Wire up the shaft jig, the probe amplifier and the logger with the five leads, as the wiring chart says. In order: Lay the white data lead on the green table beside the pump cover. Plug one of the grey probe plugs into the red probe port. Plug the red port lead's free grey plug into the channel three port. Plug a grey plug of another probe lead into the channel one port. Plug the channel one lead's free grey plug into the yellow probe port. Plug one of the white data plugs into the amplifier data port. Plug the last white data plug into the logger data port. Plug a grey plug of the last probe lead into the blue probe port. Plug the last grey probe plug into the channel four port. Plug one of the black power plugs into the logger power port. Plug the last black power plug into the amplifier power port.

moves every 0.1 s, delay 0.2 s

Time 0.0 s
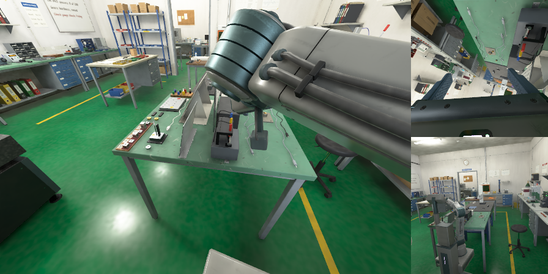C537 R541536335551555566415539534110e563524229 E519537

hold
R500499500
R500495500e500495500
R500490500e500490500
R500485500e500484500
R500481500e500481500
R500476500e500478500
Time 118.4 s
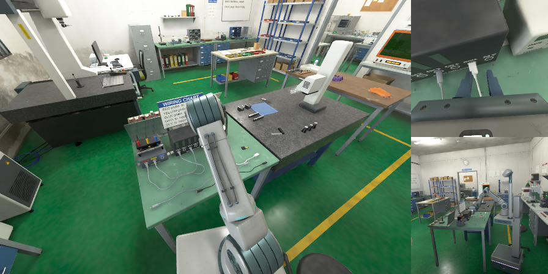C542 R500666424482582555596503526028e500551337 E490542

R537495493497519501500
R540497494497519501500
R542500496498518501500e539493505
R542503496498517501500e553494507
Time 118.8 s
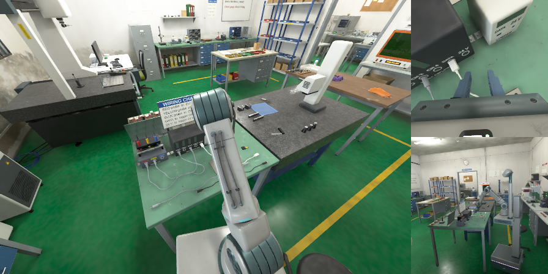C542 R513663420496584554600504500032e506546335 E490542

R544503497497517501500e557497506
R549501498498518500500e549500505
R550503497497519501500e538503504
R550503497497519501500
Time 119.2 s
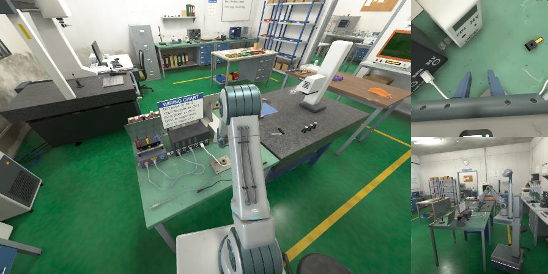C542 R530663419508586551597505475032e525544337 E490542

R551504497497519501500
R552504497497519500500
R551503497497519500500
R551503497497519501500
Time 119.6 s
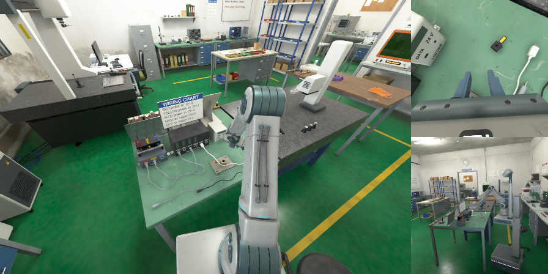C542 R550665418520588543587505450032e539545338 E490542

R551503497497519501500
R551503496498519501500e521510504
R549503496498518500500e518511505
R547502497498518500500e519512505
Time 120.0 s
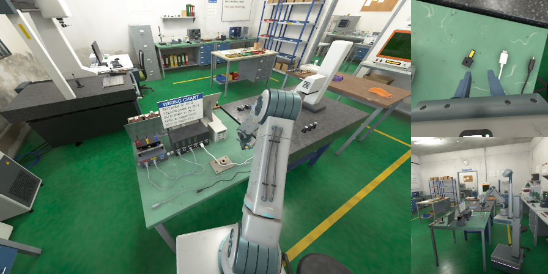C542 R571666417529590533570503429032e550549339 E490542

R539502497498515500500e518512504
R530502498498512500500e513509503
R517501498499507500500e507506503
R507500500e502502501
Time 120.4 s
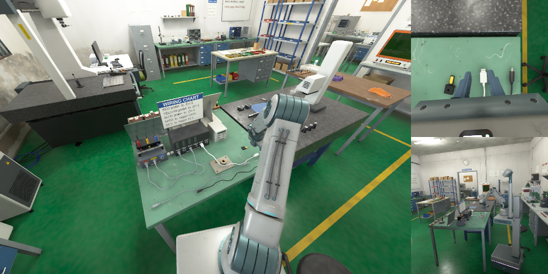C542 R589667416536591522551501414032e558553341 E490542

R502500500e500501500
hold
hold
R494507498500499500500
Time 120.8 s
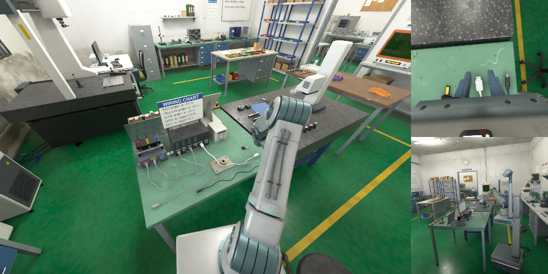C542 R594667416537591519546500411032e560555341 E490542

R487516495500498500500
R482525494500497500500
R482527494500496500500
R488526496
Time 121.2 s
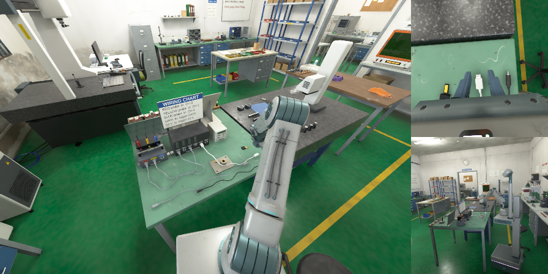C542 R592670415537591519547500412032e559555342 E490542

R494523497
R498517499
R500510500
hold
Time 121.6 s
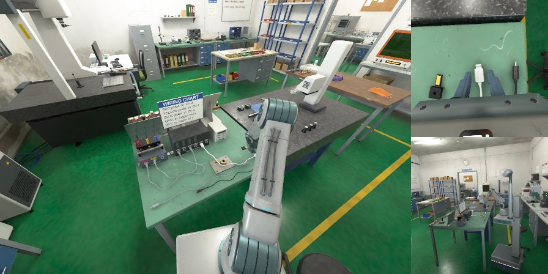C542 R587680413536591521550500413032e555559347 E490542

hold
R500503500499500500468
hold
hold
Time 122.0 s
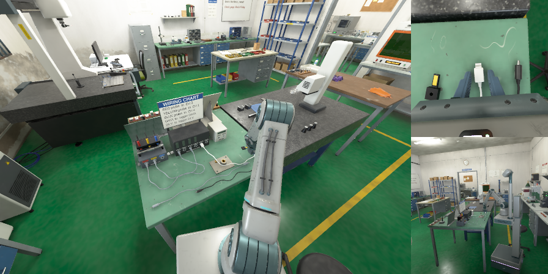C542 R586682413536591521550500413032e555560348 E490542

hold
R501501499
R500494499499499500500e498495497
R499484500500497500500
R493473503500492500500
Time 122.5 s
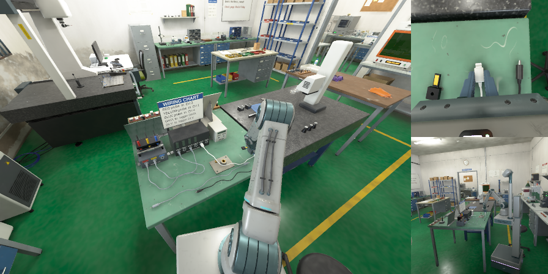C542 R586682413536591521550500413017e555560348 E490542

R487468505500487500500
R481472507500483500500
R478479509500481501500
R477486510500480501500
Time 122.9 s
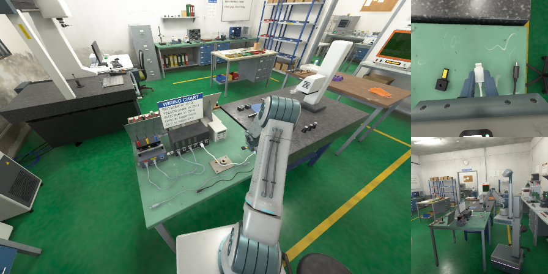C542 R584674414534591524558500419017e555554343 E490542

R478490510500481501500
R476492509501481500500
R475494510501481500500
R474495510500480500500
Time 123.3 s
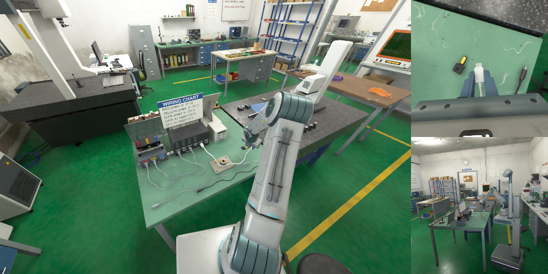C542 R575667418526591532578500437017e557550338 E490542

R475497510500481501500
R475498510500481501500
R474499510500481501500e509505501
R474501510500480501500e510507502
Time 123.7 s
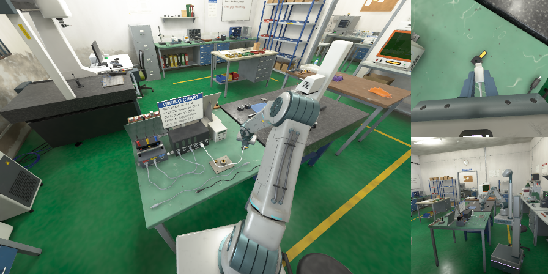C542 R565664421516591538592500460017e560550337 E490542

R474502510501480501500e512509503
R475504510501481500500e515513504
R475504510501481500500e515515505
R475505510500481500500e516518506
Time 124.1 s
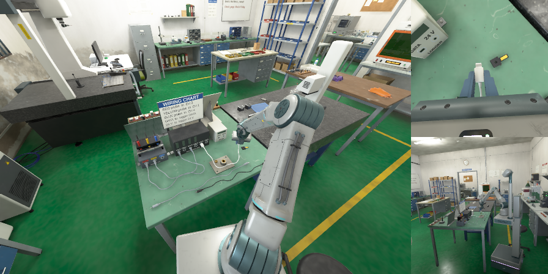C542 R556665425506591541599501483017e565553337 E490542

R475506511500481501500e516520508
R474508511500482501500
R473510512500482501500
R472512514500483500500e513532514
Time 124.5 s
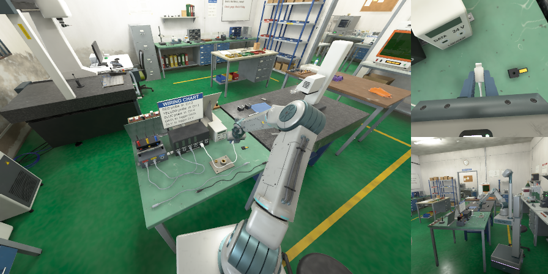C542 R544666430493591542599501514017e571560340 E490542

R473512515501484500500e513536515
R477511514501487500500e511534513
R482509510501490500500e509529510
R490505506500494500500e505518506
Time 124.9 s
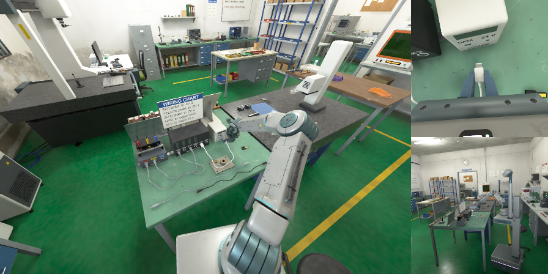C542 R534670434484591539594501534017e576572345 E490542

R496502502
hold
hold
hold
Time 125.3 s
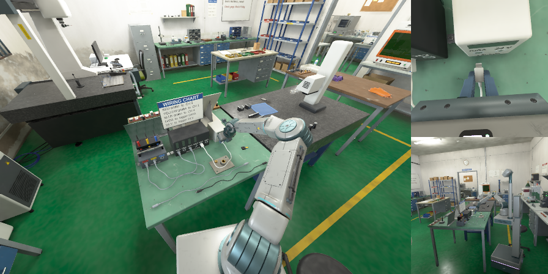C542 R528673438480590537589501546017e578580348 E490542

R498500506
R496500511501500499500
R495501513
R496500510
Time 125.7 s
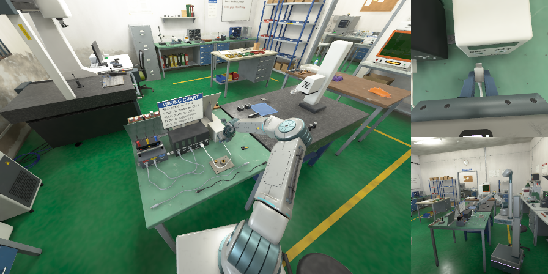C542 R528673439480590537589501546017e578580349 E490542

R496499509
R495500510
R494500512
R493500512
